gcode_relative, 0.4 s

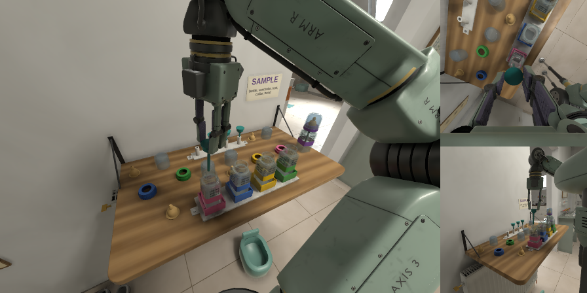R 494 127 240, 2 7 -100, -39 -92 -8, 36. Base. Camera 240 25 406, 79 24 -57, 29 -96 0

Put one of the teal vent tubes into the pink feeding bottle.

G91 G1 X-1.6 Y3.4 Z-51.9 A-3.4 B0.5 C-0.1 S33.0
